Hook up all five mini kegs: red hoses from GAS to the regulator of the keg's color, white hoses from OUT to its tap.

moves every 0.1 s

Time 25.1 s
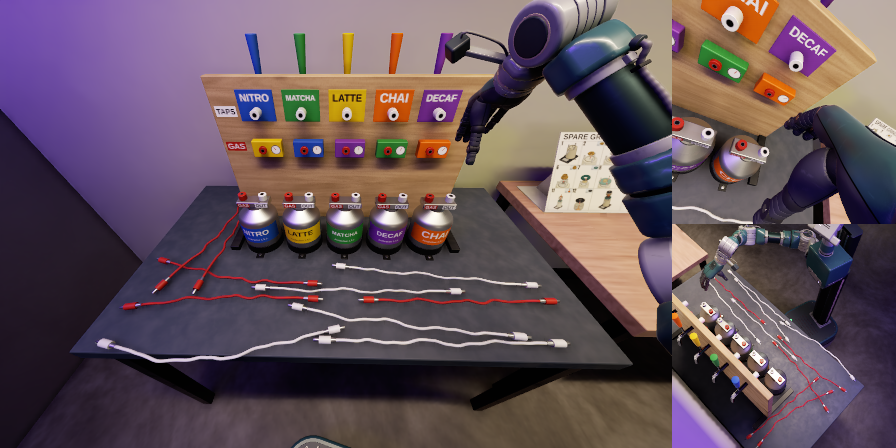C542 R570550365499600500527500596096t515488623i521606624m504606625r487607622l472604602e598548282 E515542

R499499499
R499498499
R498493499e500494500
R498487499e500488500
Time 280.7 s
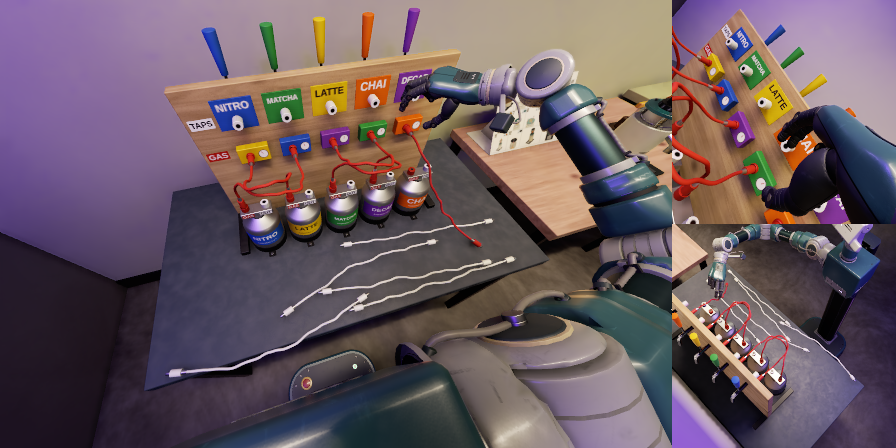C556 R549575377466584542422450537056t515511624i524582625m506582625r490540566l479539559e612574281 E484556

R514502484503505514500e500535474
R518506482503506515500e491553473
R523509478503507517500e485558467
R530511472502510521500
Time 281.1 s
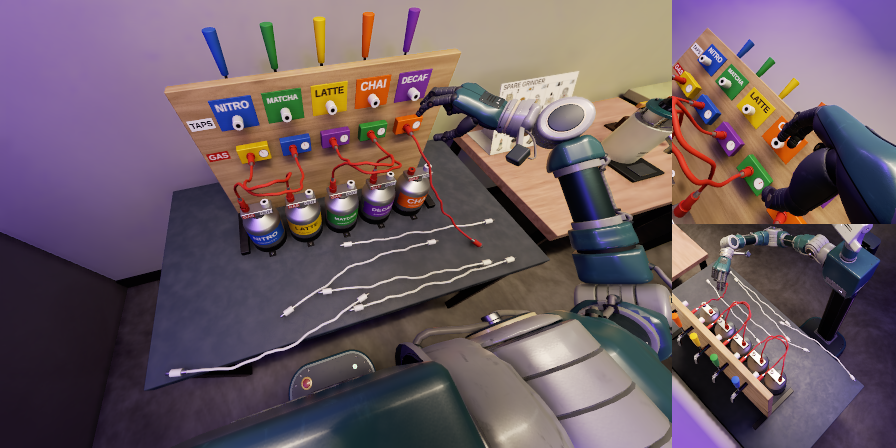C556 R557577369451571550441431541056t515511624i524582625m506582625r490540566l479539559e610593268 E484556

R537517466501514523500
R542522463499517523500
R543526463496518522500
R543530465493518519500e472526446
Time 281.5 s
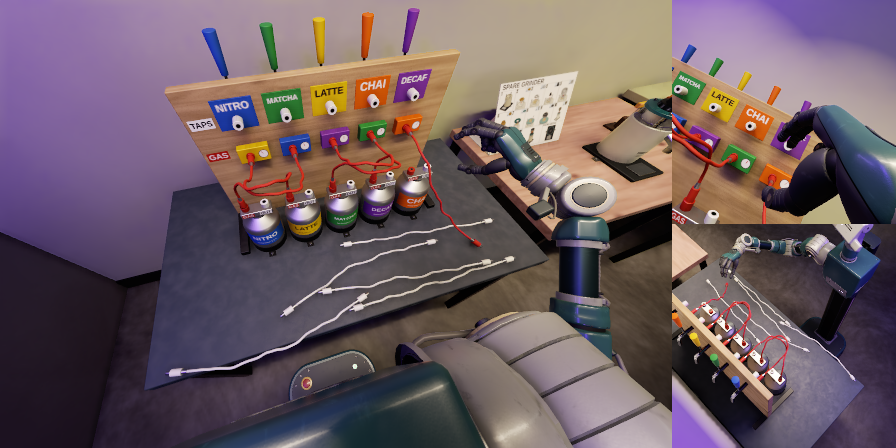C556 R576587355444555562480418554056t515511624i524582625m506582625r490540566l479539559e596615244 E484556

R542533468490518516500e478514450
R541537472488519513500e482506455
R540541477486519510500e488499461
R538545482484518508500e495493468
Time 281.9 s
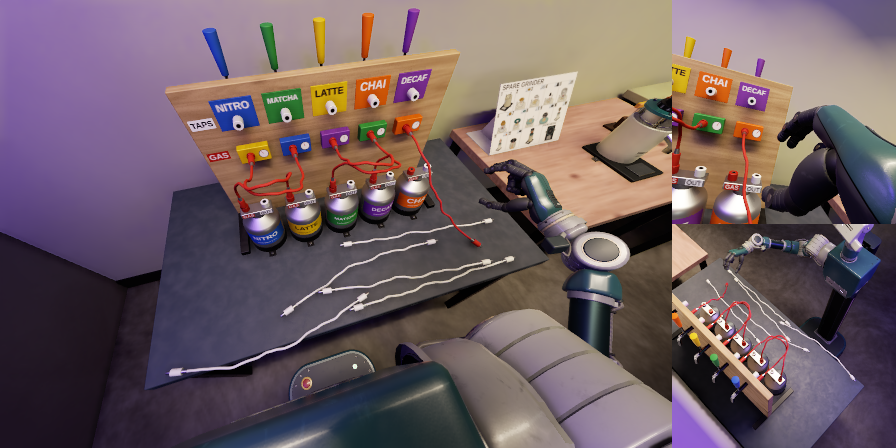C556 R595604344453557567512429569056t515511624i524582625m506582625r490540566l479539559e588618224 E484556

R536548487483517507500e502488475
R533550491482516505500e508485481
R531551495482515503500e514483489
R529552498482514502500
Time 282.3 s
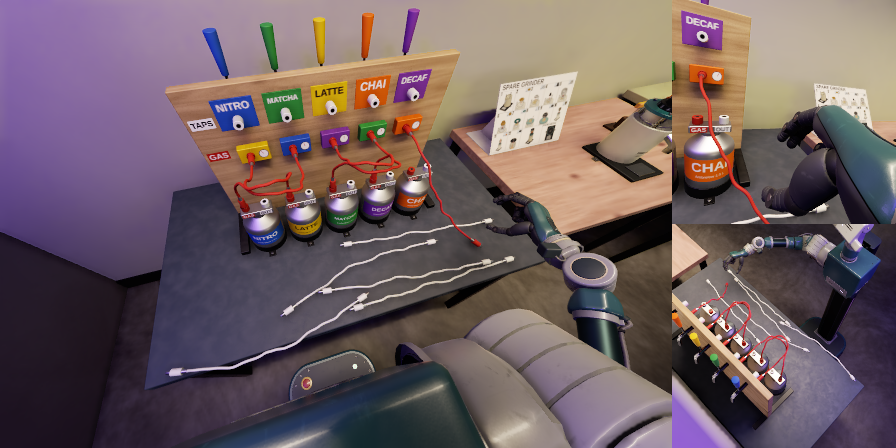C556 R610626340463571560535451580056t515511624i524582625m506582625r490540566l479539559e591612215 E484556

R528554501482513502500
R526555503483512501500
R524554505486510501500
R520550506490507500500
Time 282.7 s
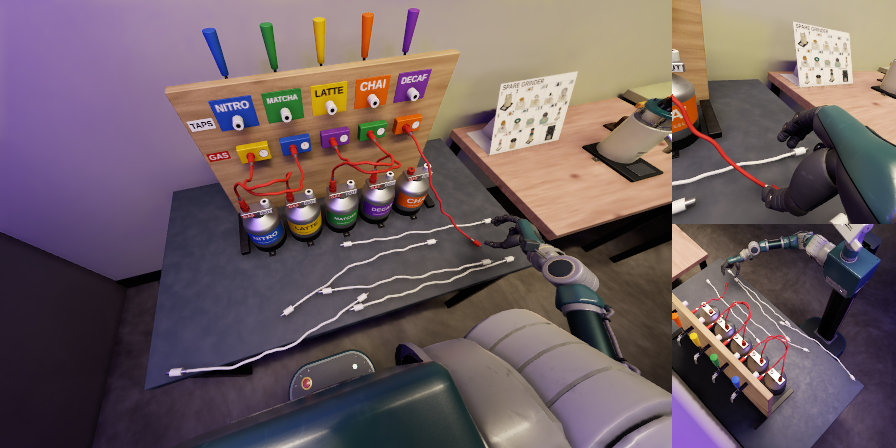C556 R622651341469582548549471582056t515511624i524582625m506582625r490540566l479539559e596609220 E484556

R516544506493504500500
R512536505496502500500
R508529505498502499500
R504521505499501499500
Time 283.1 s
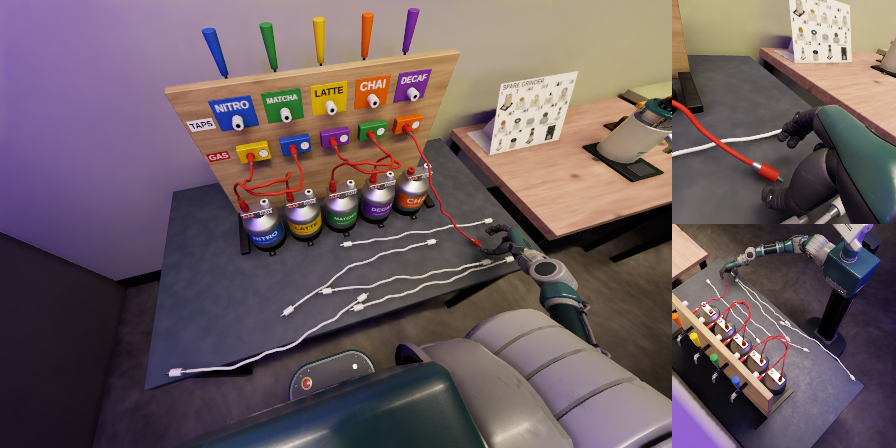C556 R627666343471585544552475582056t515511624i524582625m506582625r490540566l479539559e596613228 E484556

R500513503
R499505501
R499501500
hold
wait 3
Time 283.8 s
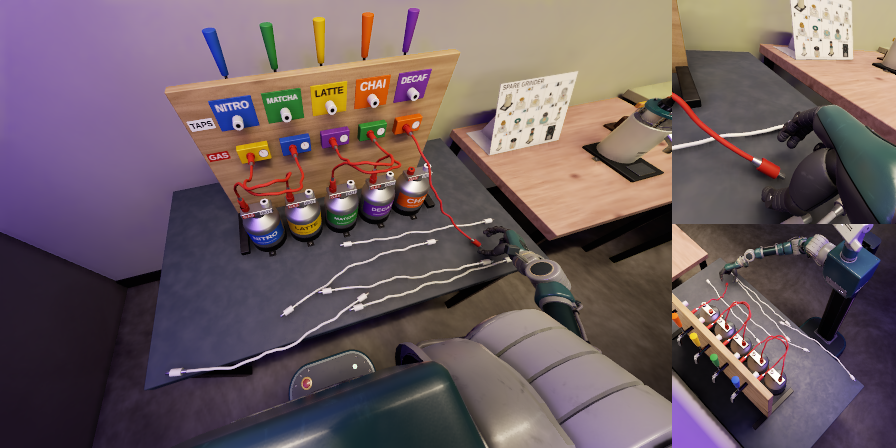C556 R627669344471585544552475582056t515511624i524582625m506582625r490540566l479539559e595615230 E484556

R499499500
R499499501
hold
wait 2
Re496504503
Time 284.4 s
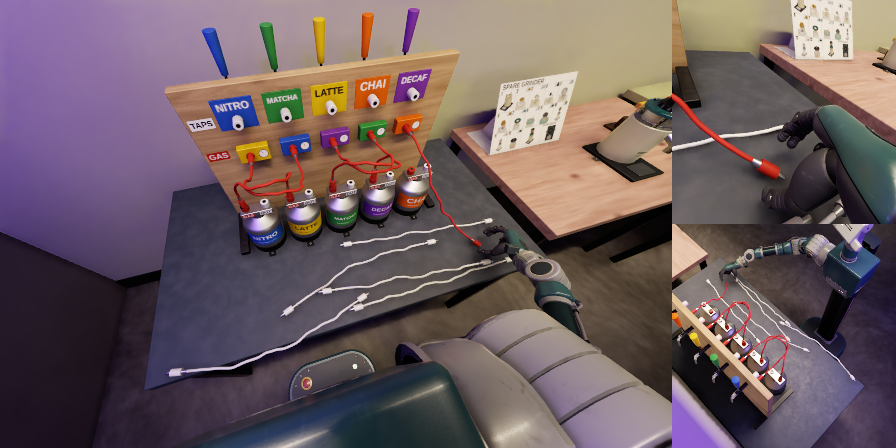C556 R628669344471585544552475582056t515511624i524582625m506582625r490540566l479539559e595615231 E484556

Re485515506
Re474524511
R498499500e470526515
Re470524519
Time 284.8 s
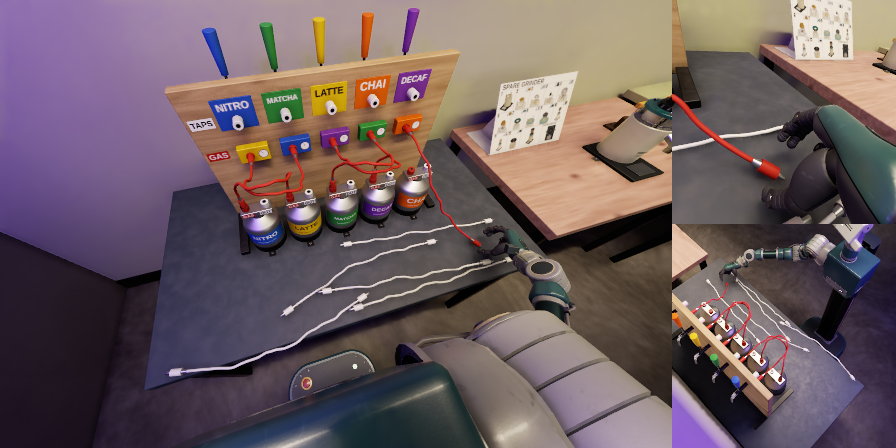C556 R627669344471585544552475582056t515511624i524582625m506582625r490540566l479539559e585623234 E484556

Re470521523
Re471518526
R499500500e478512522
Re490505512
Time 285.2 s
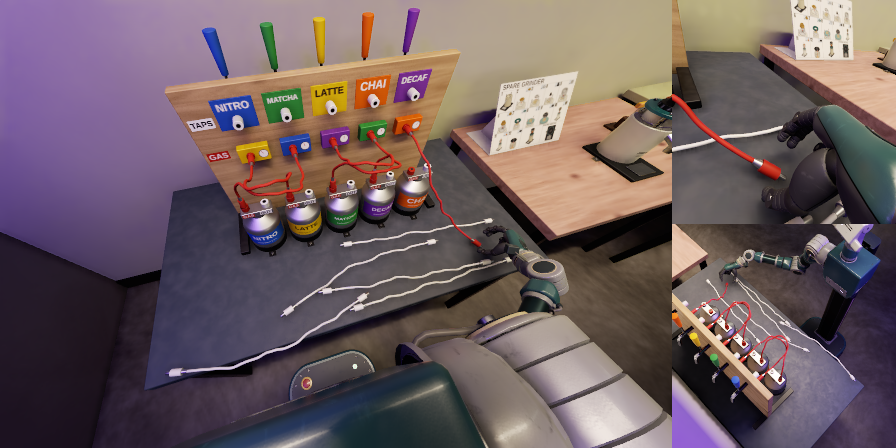C556 R628669344471585544552475582056t515511624i524582625m506582625r490540566l479539559e573631243 E484556

hold
hold
hold
R496503504t500502500i500499500m500499500
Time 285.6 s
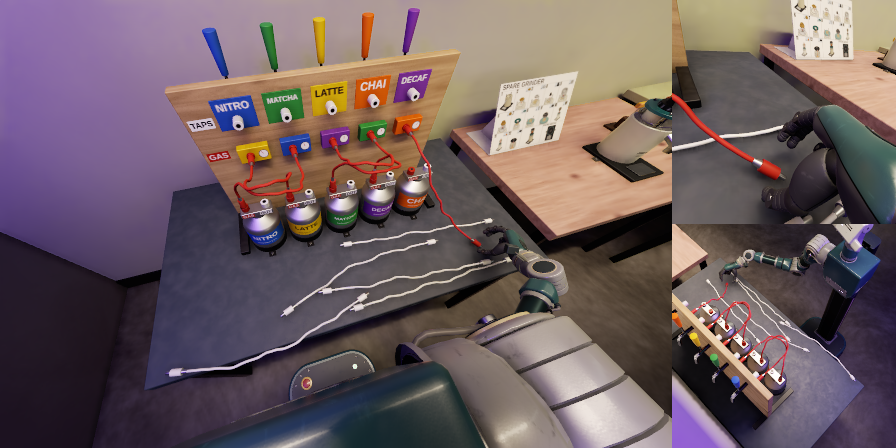C556 R628669344471585544552475582056t515511624i524582625m506582625r490540566l479539559e572631244 E484556

R493507508t500507500i500493500m500493500
R493510508t500513500i500488500m500488500
R495510506t500512500i500488500m500488500
R497509503t500510500i500489500m500489500
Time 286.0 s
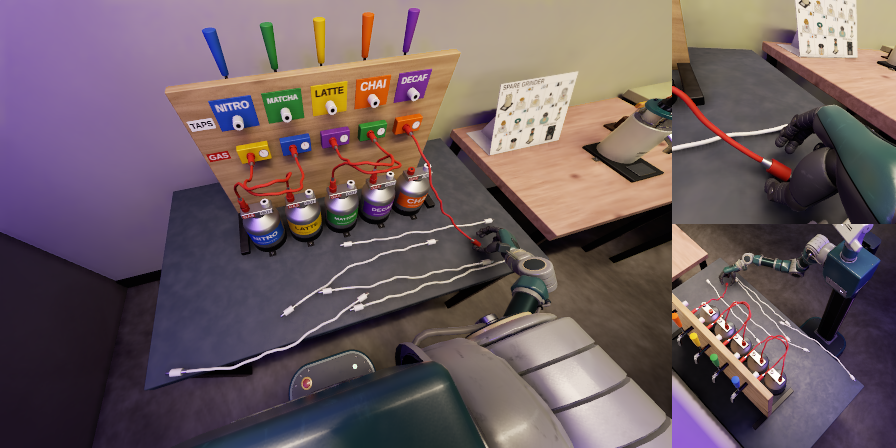C556 R625673347471585544552475582035t515522624i524572625m506572625r490540566l479539559e571632247 E484556

R498506501t500502500i500495500m500495500
Rt500502500i500496500m500497500
R499500499t500499500i500499500
Rt500506499i500496499m500496499
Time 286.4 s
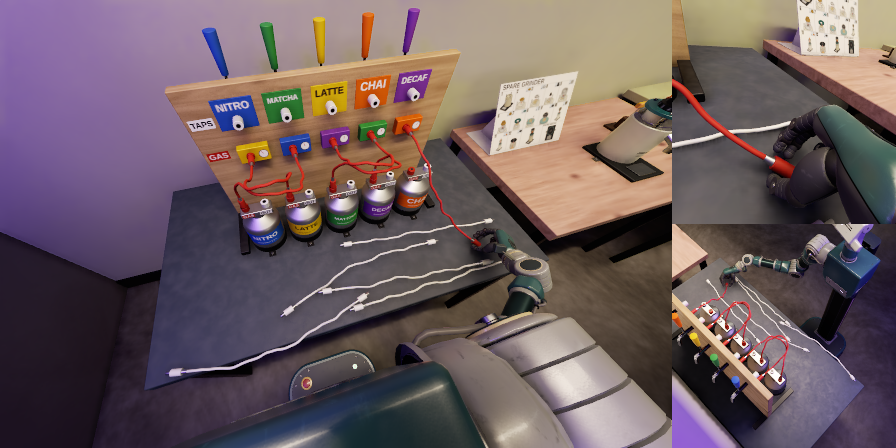C556 R625675348471585544552475582025t515525624i524566626m506566625r490540566l479539559e571632247 E484556

Rt500501500i500499500m500499500
R499501500t500504499i500498499m500498499
R499502500t500500501i500502500m500501500
hold
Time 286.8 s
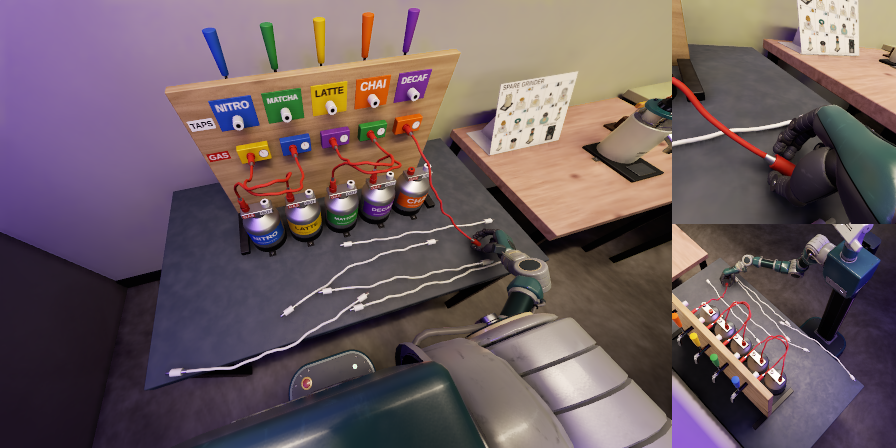C556 R625676348471585544552475582021t515529624i524564625m506564625r490540566l479539559e571632248 E484556

hold
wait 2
R500498498t500506499i500496500m500496500
hold
Rt500506499m500496500
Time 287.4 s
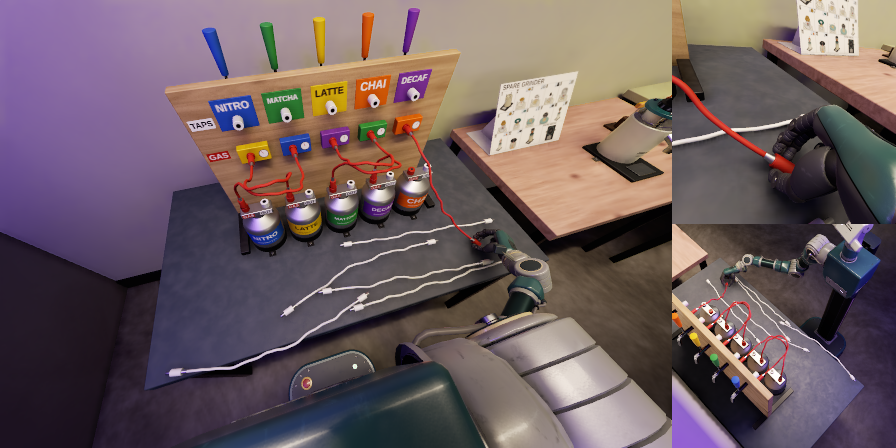C556 R625675348471585544552475582016t515532624i524563625m506562625r490540566l479539559e571632247 E484556

Rt500499500i500496500m500501500
Rt501507498i499497499m500496498
Rt502523491i498490496m499489495r500500498l500500498
Rt505537482i497484493m499483491r500500497
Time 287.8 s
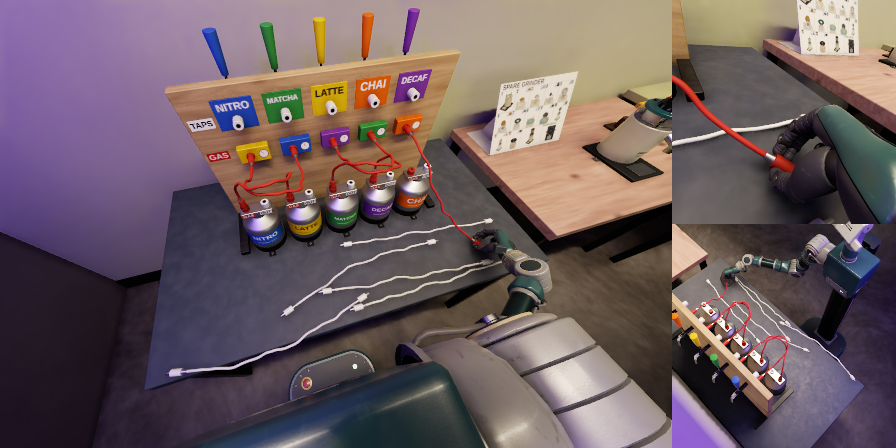C556 R625675348471585544552475582012t515534624i523561625m506561625r490540565l479539558e571632247 E484556

Rt505538480i497482492m499482491l501500497
Rt505536481r500500497
Ri498481492m498482491r500500497l501501498
R500498499l501501498
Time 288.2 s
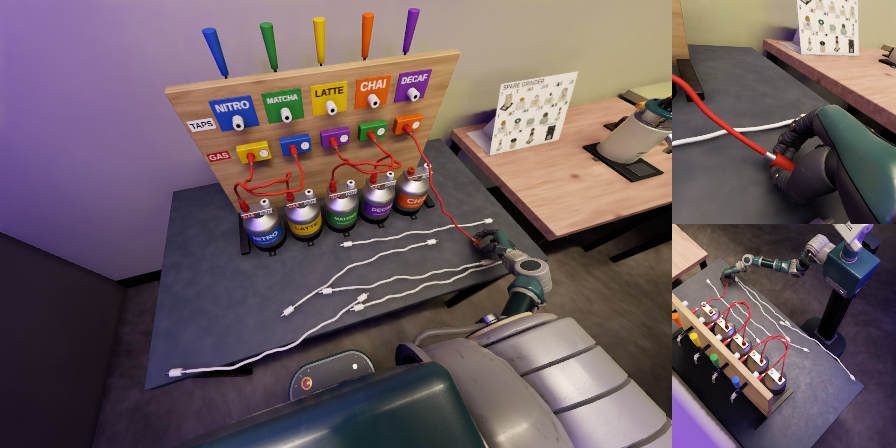C556 R625675348471585544552475582011t516535623i523561625m507561624r491540561l479540555e571632247 E484556

R500494498r500500497l500500498
R500488497t504535482l500500498
R499482498500499499500
R497477499500498497500r499501498l500501498
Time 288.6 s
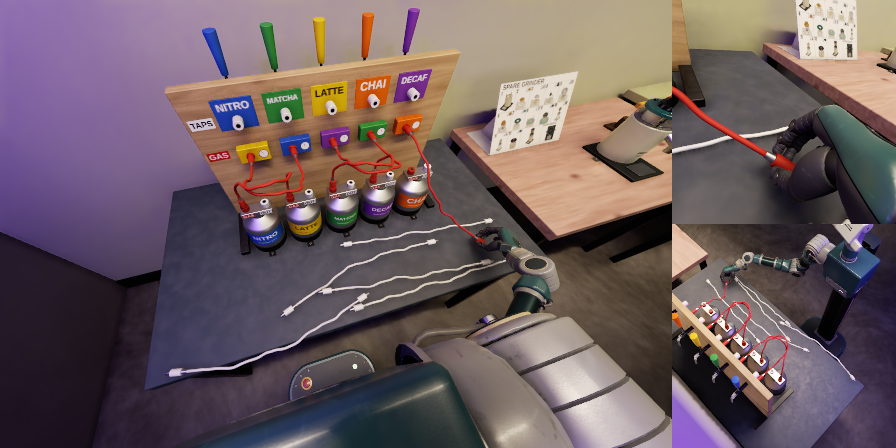C556 R625670347472585544551475582011t515535623i523561625m506561624r491540559l479540553e571632246 E484556

R494475501501495494500
R490477503501492490500
R488479506501489486500t504534483i497482493r500501499l500501499
R486481508500486483500
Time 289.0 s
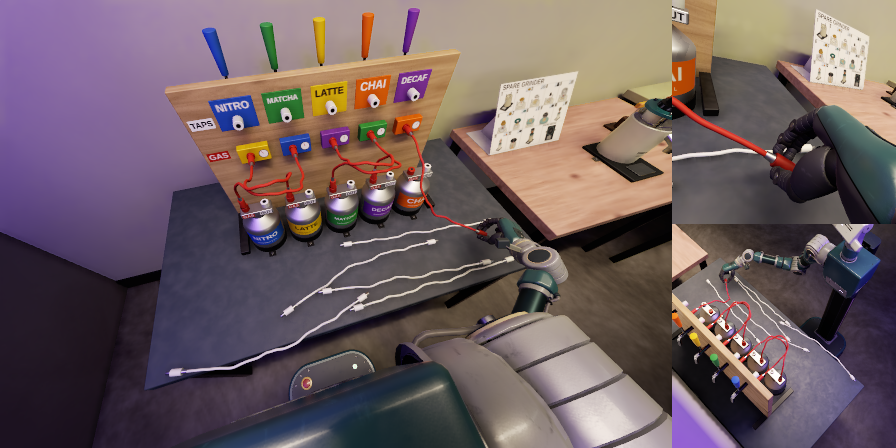C556 R622660349481589541534467588011t515535623i523561625m506561624r490542557l478541552e573631243 E484556

R486484509500485481500
R486487508500484480500r500501499
R486489507500484480500
R487489507500484480500
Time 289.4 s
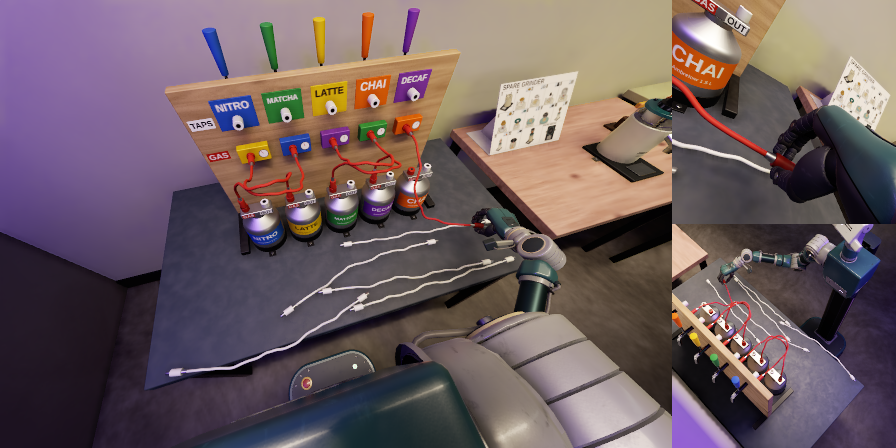C556 R616655353500592538501462592011t515535623i522562625m506561624r490542556l478542551e578629241 E484556

R487490507500484480500
R487491508499484480500e511494502
R487491507499484480500
R487491507499484480500
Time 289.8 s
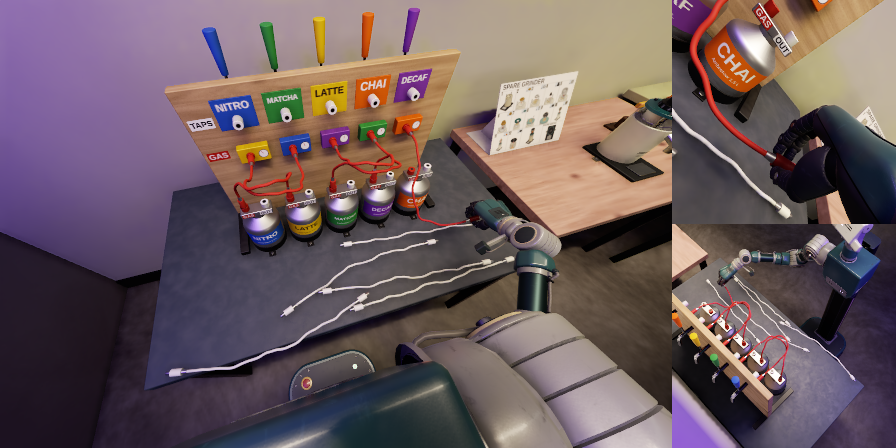C556 R612651356519590539468468589011t515535623i522562625m506561624r490542556l478542551e583626241 E484556

R486492507498485480500
R486492508498485480500
R487492507497485480500
R487492507497485480500
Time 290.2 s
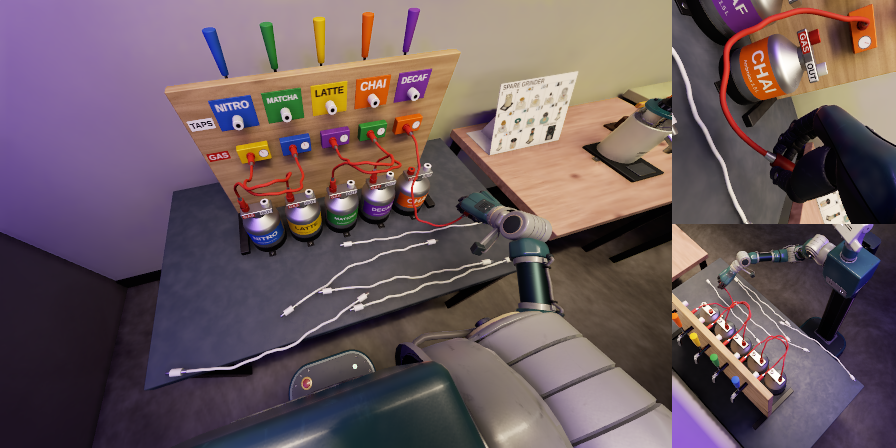C556 R607648360537583542441486580011t515535623i522562625m506561624r490542556l478542551e589621242 E484556

R487493507497485480500t503533484
R487493507496485480500
R487493507496485479500
R487493508496485479500
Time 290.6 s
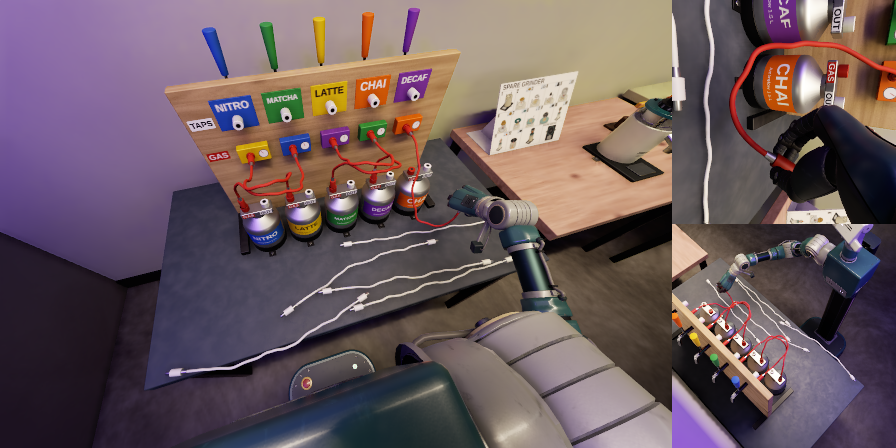C556 R602645363551572547424513564011t515535623i522562625m506561624r490542556l478542551e596616246 E484556

R488492508495486479500e512487515
R488492507495486479500
R488493507495486479500
R489493507495487479500
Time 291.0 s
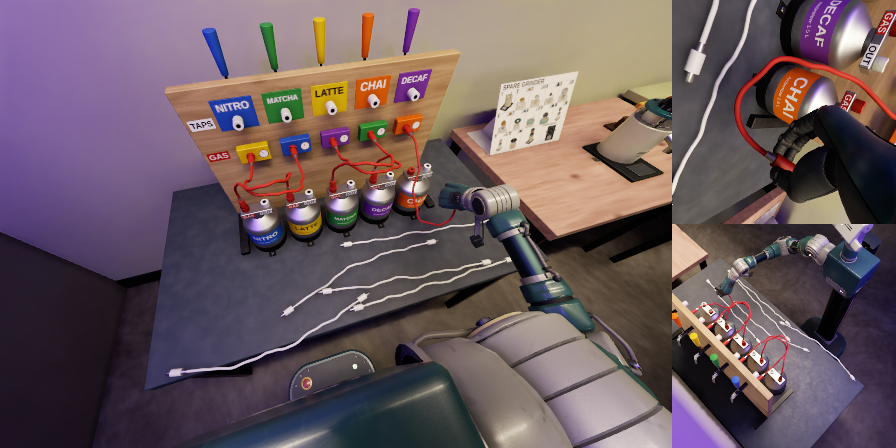C556 R598641367562557554422542545011t515535623i522562625m506561624r490542556l478542551e601610252 E484556

R490492506494487479500
R490491505494487479500
R490490505494488479500
R490490504494488479500
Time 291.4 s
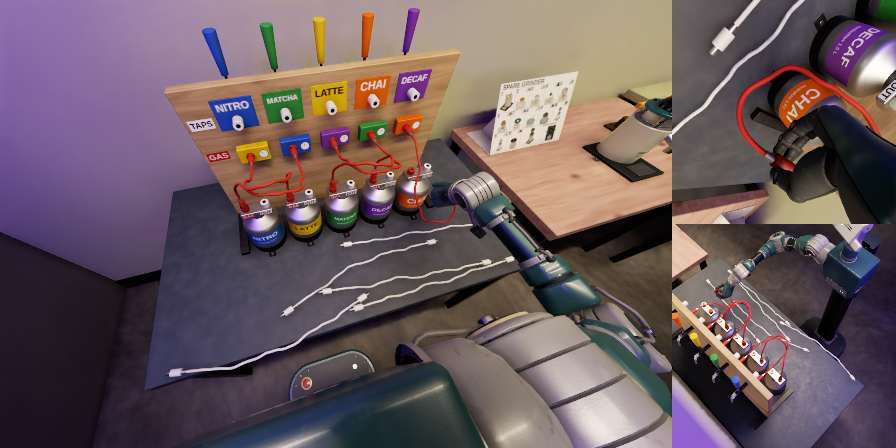C556 R594637370567542561433570526011t515535623i522562625m506561624r490542556l478542551e606602260 E484556

R490491504493488478500
R489491503493488478500e501490520
R489491503493489478500
R489491502493489478500
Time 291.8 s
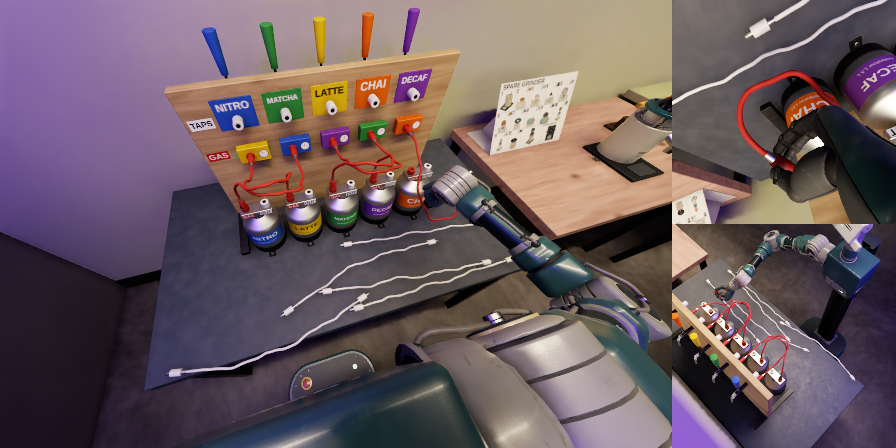C556 R590633372567526569458590507011t515535623i522562625m506561624r490542556l478542551e607597269 E484556

R489491502493489478500
R489491502493490478500
R489491502493490478500
R489492502493490477500
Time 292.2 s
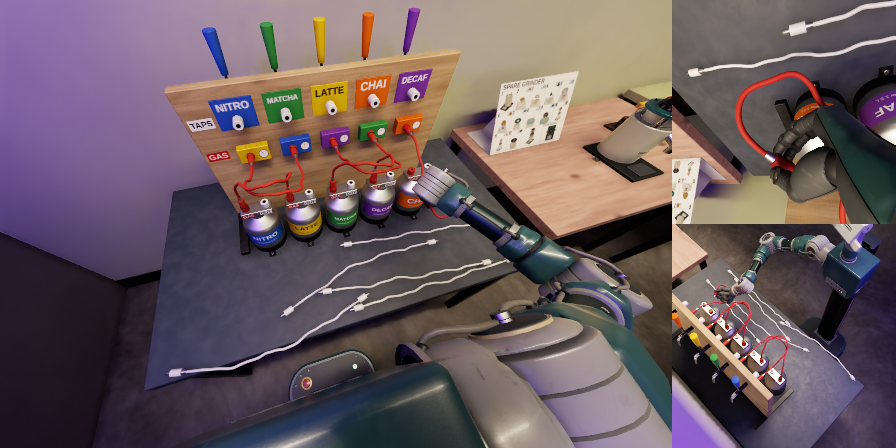C556 R586629374562512578490599492011t515535623i522562625m506561624r490542556l478542551e605596277 E484556

R490492502493491477500t502532484
R490492502493491477500t505535483
R489492503493491477500
R490492503493491477500
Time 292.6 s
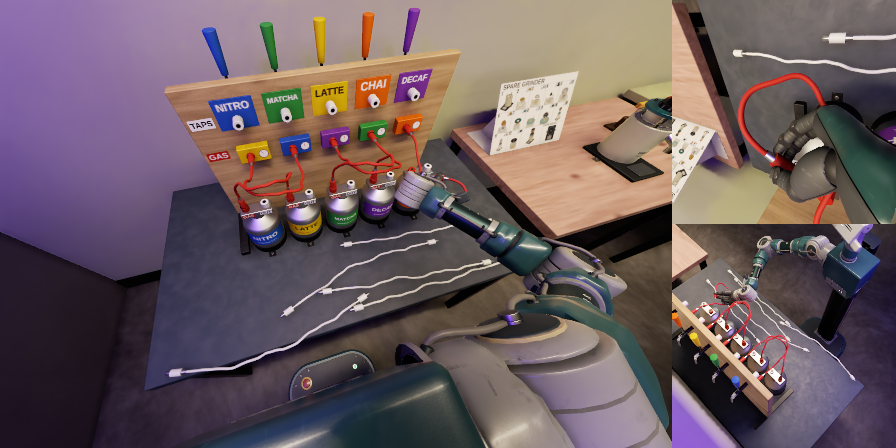C556 R581625376553501585527595482011t516535623i522562625m506561624r490542556l478542551e601597283 E484556

R490492503493491477500
R490492502494491477500
R490493502494492477500
R490493503493492476500t504534483m499482492
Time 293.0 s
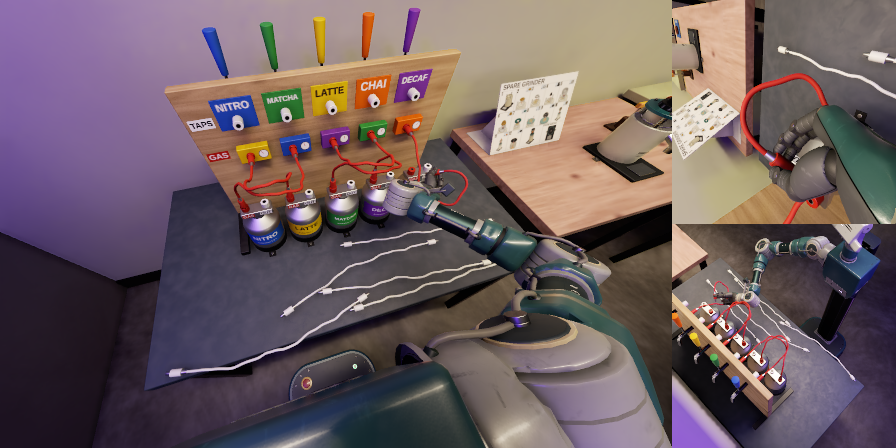C556 R577622378540494591560577478011t516535623i522562625m506561624r490542556l478542551e598597287 E484556

R490492504493492476500
R491492504494492477500
R491493503494492477500t503534484
R490493504494493476500t502531486i499483494m502486493r500501499
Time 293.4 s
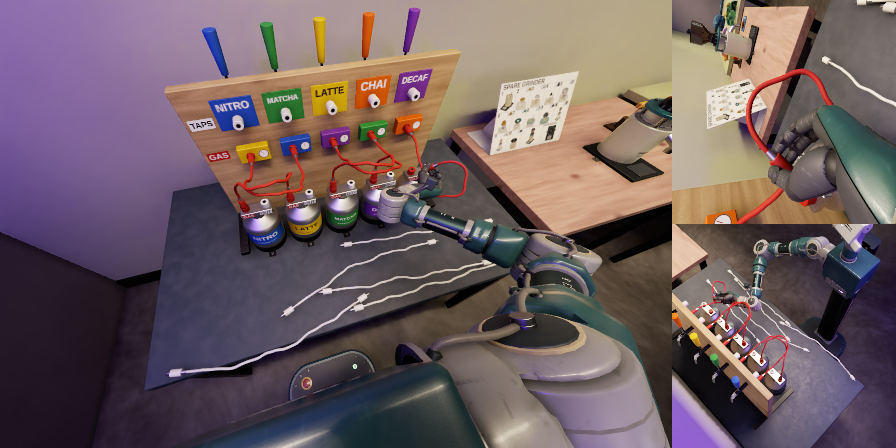C556 R573619380526492596585549481011t517535624i522562625m503559625r490543556l478542551e597596290 E484556

R489492506494493476500t500523491i499486496m503490495l500500499
R488493508493492477500
R488496510494493478500t500523491
R488498513495494479500t500522492i499487496m499489496
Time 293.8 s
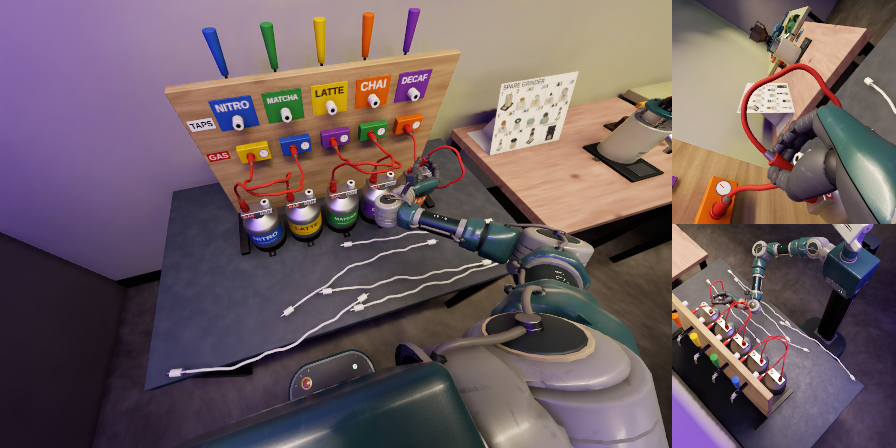C556 R567617385514495599598515487012t517534624i523562626m507560625r490543555l478542550e595595293 E484556

R489503515495494483500
R492507515496495487500m499489495l500500501
R496510513498497492500
R498509510499499496500
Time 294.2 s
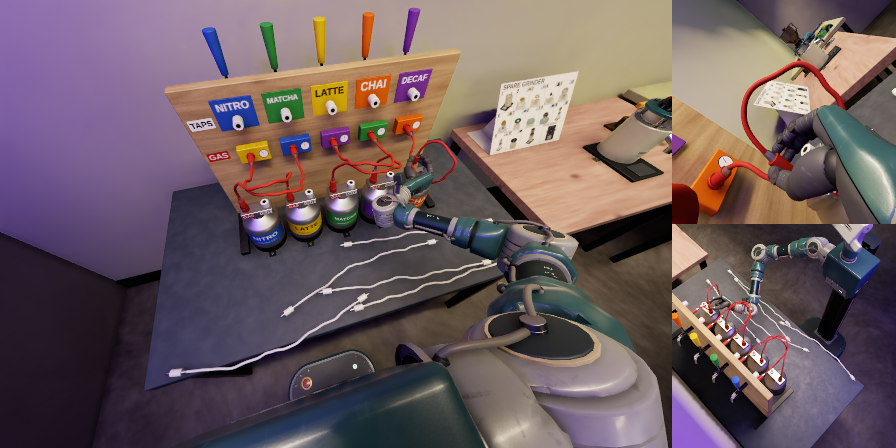C556 R565621392508498600600497492012t517534624i524562626m506560626r490543555l478542551e592596296 E484556

R498505505t500521493i498488496
R499501501500500499500t500520493m500490495
Rt500521492m499489495
Rt500523491i498487495m499488494
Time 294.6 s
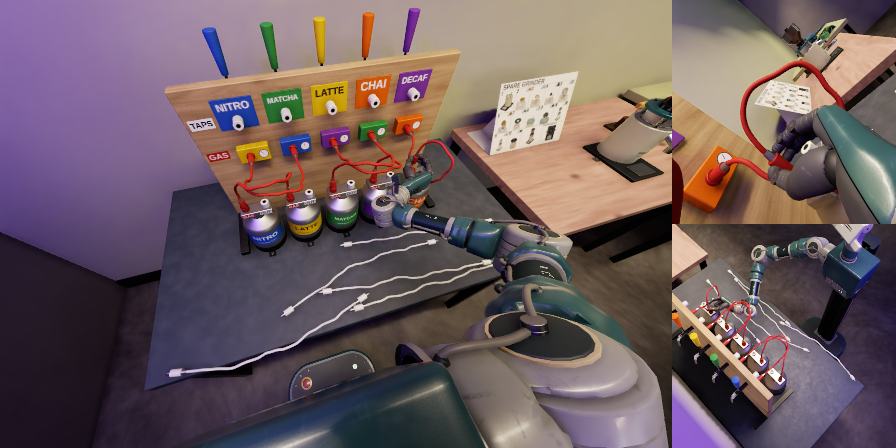C556 R565621393508498600600496492012t517534624i524562626m506560626r490543555l478542551e590597297 E484556

R499500499t500525490i497486495m499487494
hold
hold
R500501497499500495500t501525490
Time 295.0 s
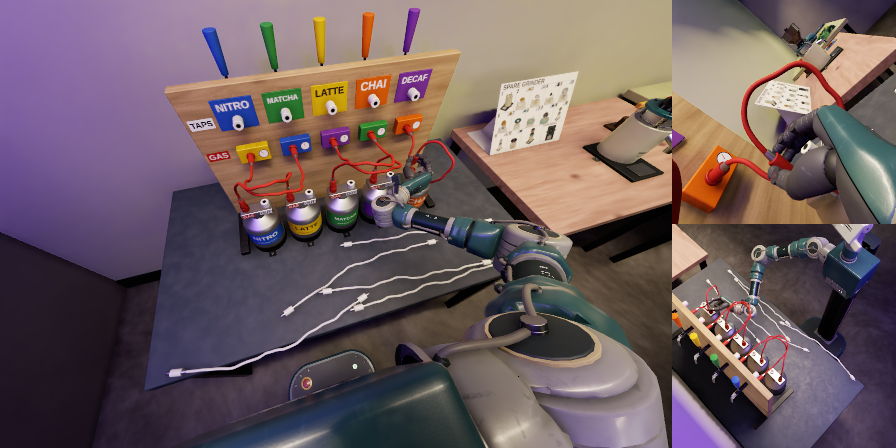C556 R565622393508498600600495492012t517534624i523562626m506560626r490543555l478542551e590597297 E484556

R500502496498500490500i498485495
R500504496498500492500
R499506498
R499507498
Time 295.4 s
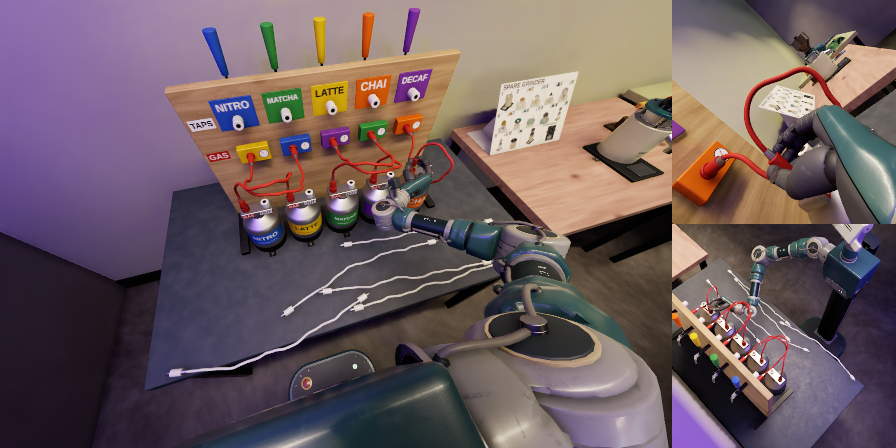C556 R565624392508500600599487492012t519535624i523563626m506560626r490543555l478542551e590598297 E484556

R499507498
hold
hold
R499503499
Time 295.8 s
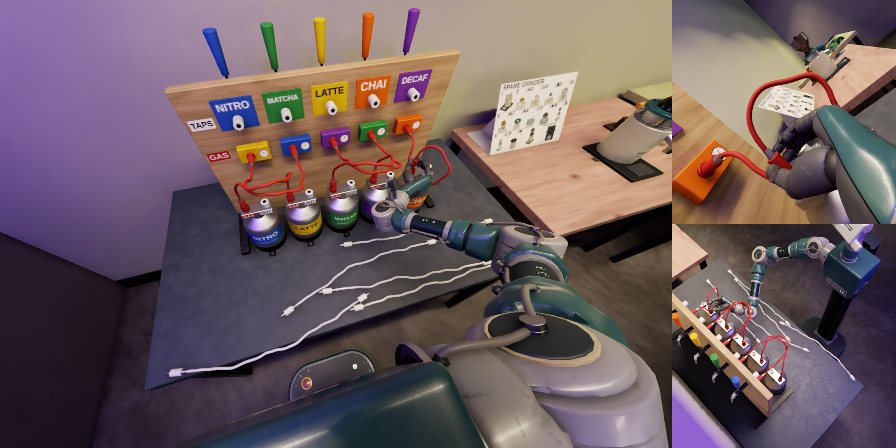C556 R565624392508499600599487492011t520535624i523563626m506560626r490543555l478542551e590598297 E484556

Rt498523491i498485495m499488494
hold
hold
hold
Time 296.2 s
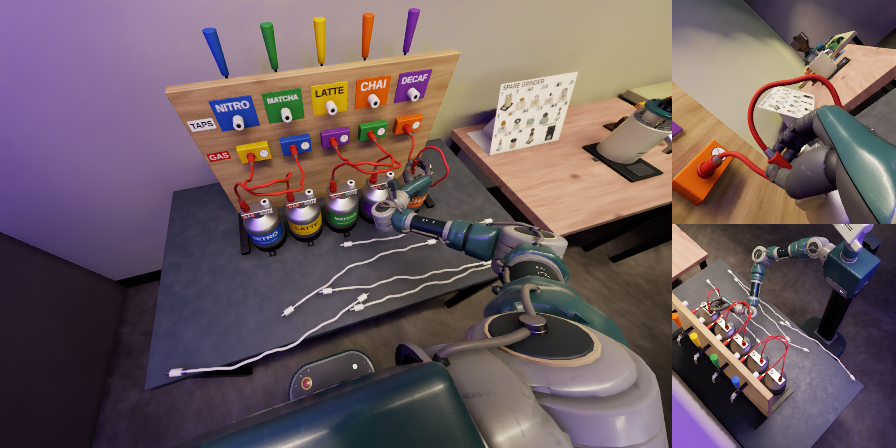C556 R565625392508499600599487492011t520535624i523564626m506560626r490543555l478542551e590598297 E484556

hold
R499497499
R499493499
R499493499
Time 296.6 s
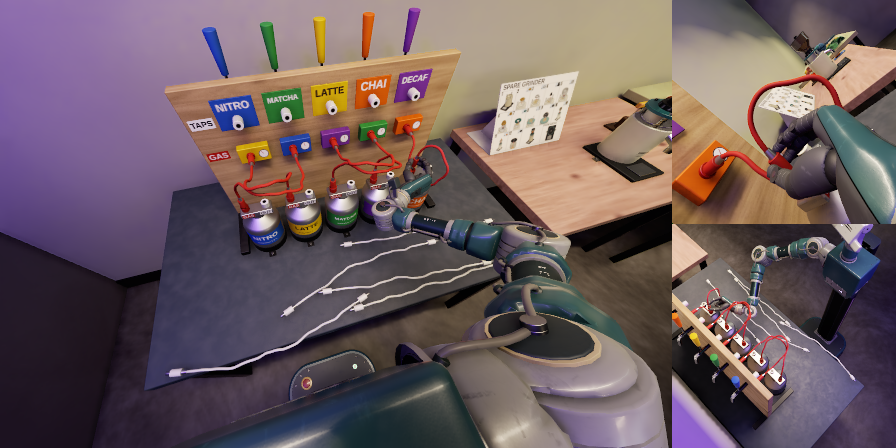C556 R565623392507500600599487493011t519535624i523563626m506560626r490543555l478542551e590598296 E484556

Rt498519493i499487496m500490495
Rt498516494i499489496m500491496
Rt499518493i499488496
Rt499520492i498487496m500489495
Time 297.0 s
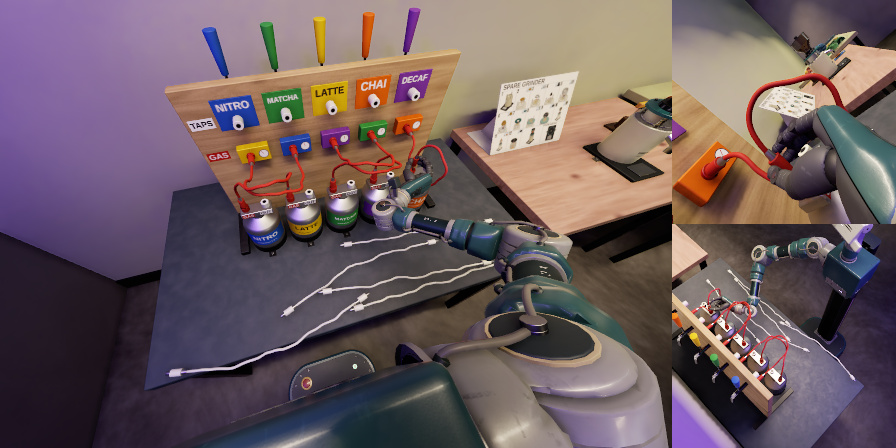C556 R565623391507500600599487493012t518534624i524563626m506560626r490543555l478542551e591597296 E484556

Rt499520493m500490495
R499498499500500499500
R499498499499500496500t500522492i498487496m499489495
R499499499498500494500t500524490i498486495m499487494
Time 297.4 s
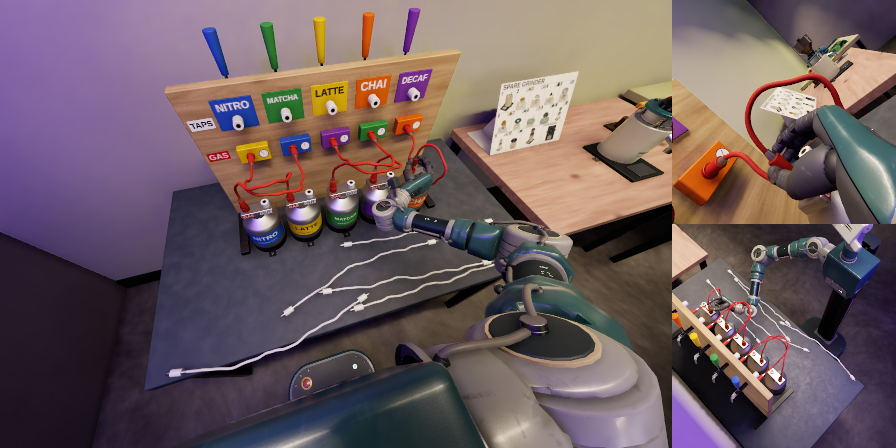C556 R565623391507500600598484493012t518534624i524562626m506560626r490543555l478542551e591597296 E484556

R500501499498500495500t500522492i498487496m499489495
R500504499t499517494i498489497m500491496
R499505500
R498505499t499519493i497488496m499490495
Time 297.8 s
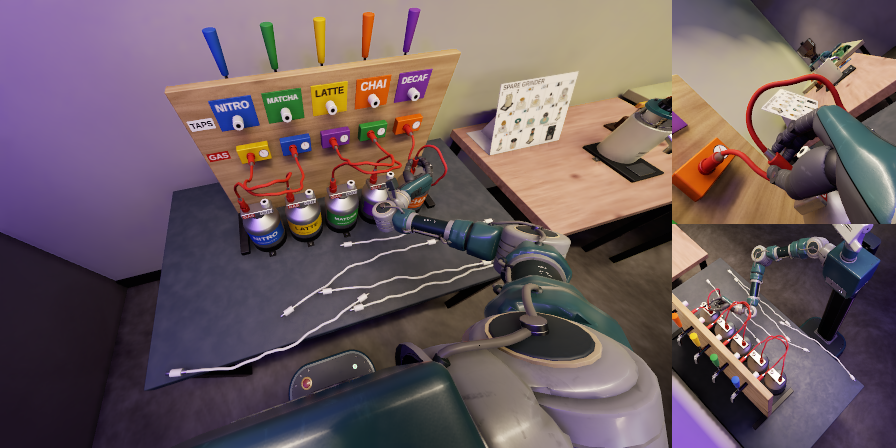C556 R565624392508502600598480493012t519534624i525563626m507560626r490543555l478542551e590597297 E484556

Rt499521492i497487496m499489495
R499502498t499523491i498486495m499488494
Ri498485495
Rt499523491
Rt499527488i497483494m499486493r500500501
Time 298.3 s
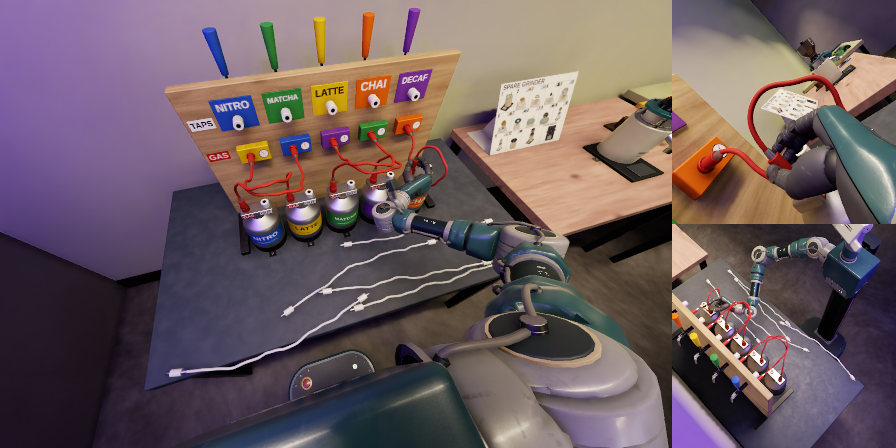C556 R565625392508502600598480493011t519535624i524563626m506560626r490543555l478542551e590598297 E484556

R498504498501500498500t501538480i496478491m499481490l501500500
R497508498502499497500t501539479i496477490m499480489
R496512498
R496515498i496476490
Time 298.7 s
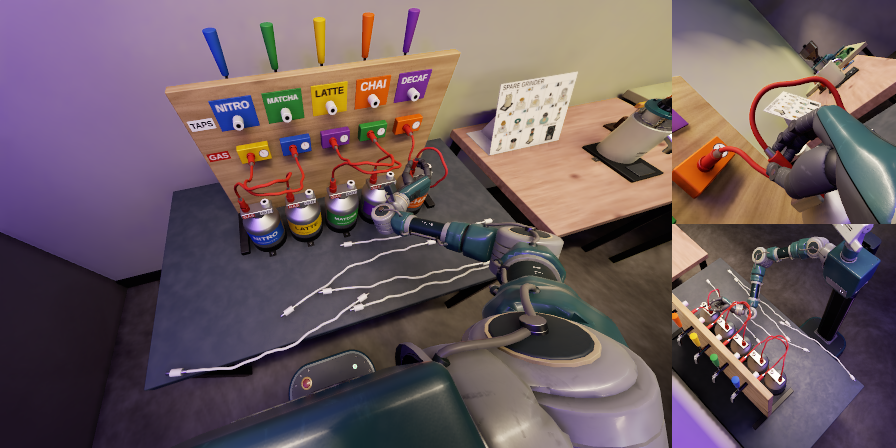C556 R565626392507498600597478492010t521538623i524565626m505560626r490543556l478542551e588599297 E484556

R495517498
R495517498
hold
hold
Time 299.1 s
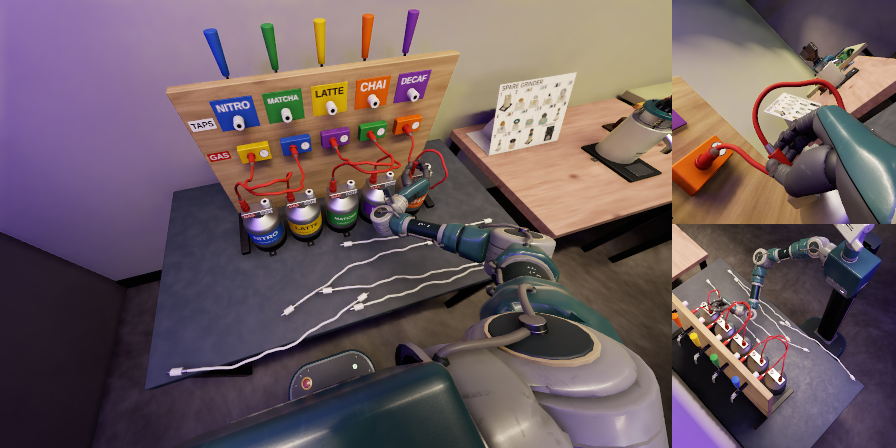C556 R565627393508497600597477492009t523540623i523567627m504561626r490543556l479542551e587601298 E484556

hold
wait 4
R493516499
R490517499
R490517499
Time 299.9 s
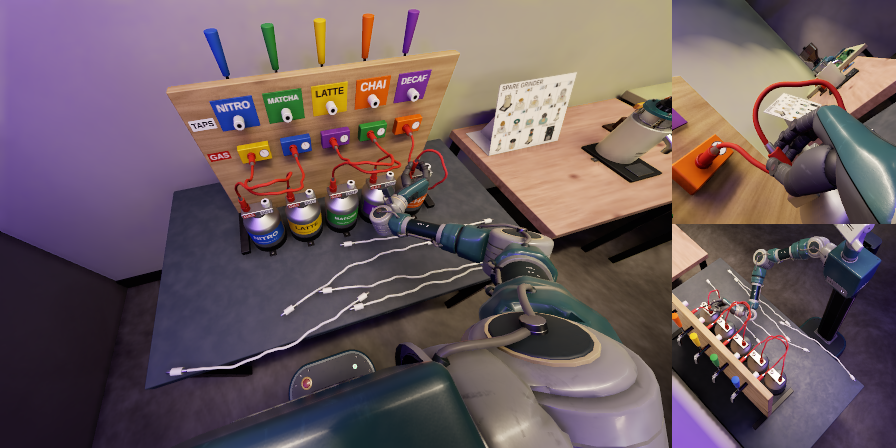C555 R564628393508496600597477491009t524542622i523569627m504562626r490543556l479542551e586601299 E484556

hold
hold
hold
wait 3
R490517500
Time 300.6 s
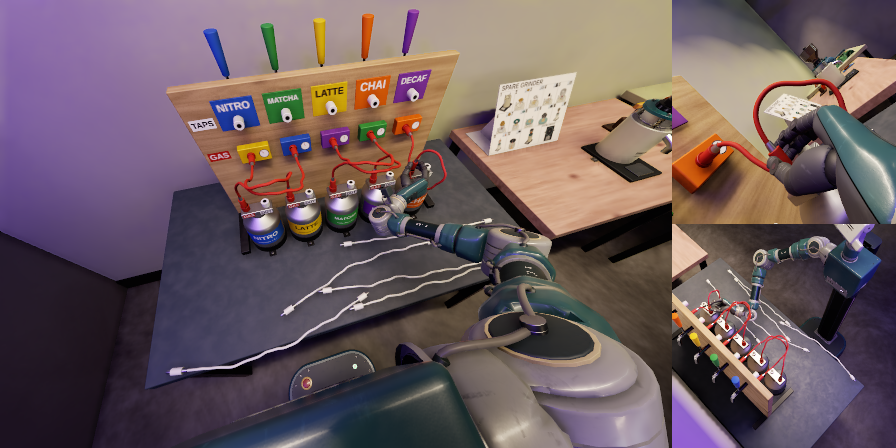C555 R564628393508496600597476491008t524543622i523570627m504563627r490543556l478542551e586601299 E484556

R488518500
R488517500
hold
Rt497528483i497467488m501473486r499500499
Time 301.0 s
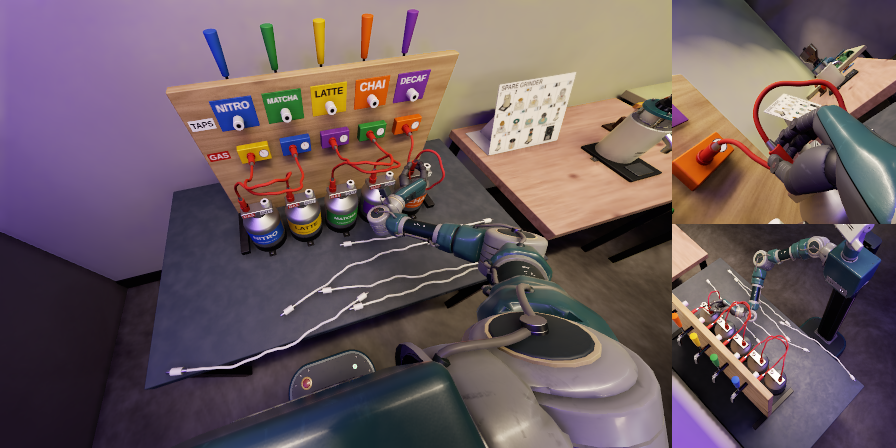C555 R563628394509496600597476491008t524545621i523572627m504565627r490543556l478542551e585602300 E484556

hold
hold
Ri487470489
R492513500497499501500
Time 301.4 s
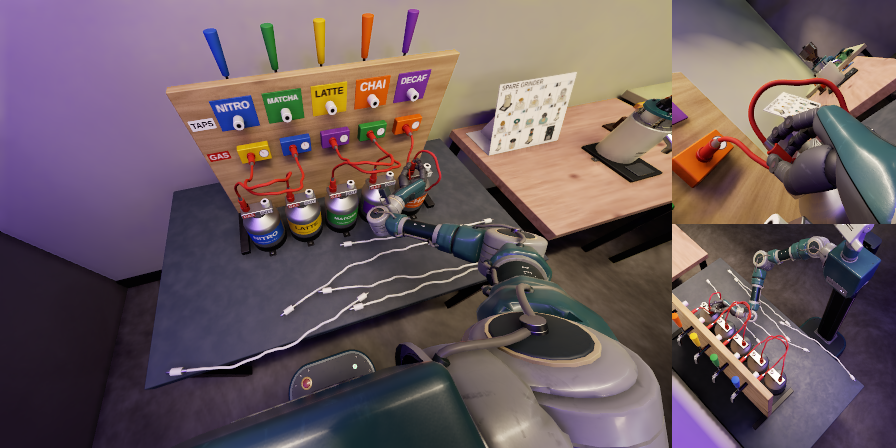C556 R563629393508497600597477491008t525545621i534569627m506566628r490543556l478542551e585602299 E484556

hold
hold
R492514499
hold
R493512499
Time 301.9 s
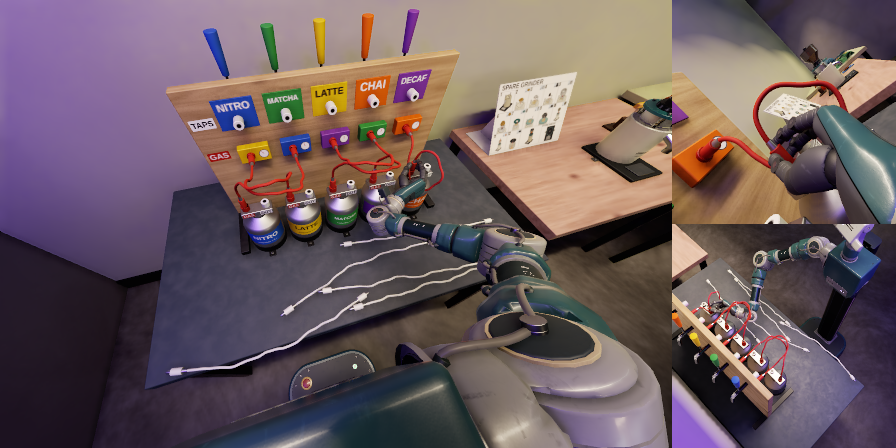C556 R563629393509497600597476491008t524546620i527572628m504567628r490543556l478542551e584602299 E484556

R499505497
R505499496
R505498497
hold
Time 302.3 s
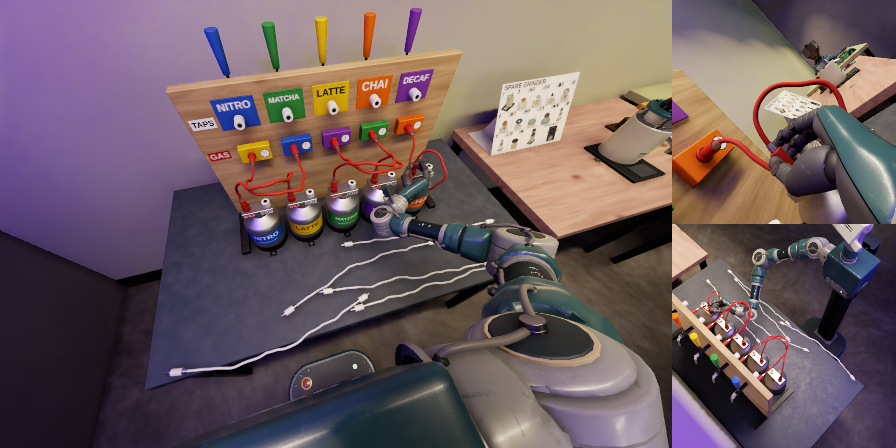C556 R565628392507500600597476493008t522544621i526569627m503565627r490543556l478542551e588600297 E484556

hold
R501499498
R501498498
hold
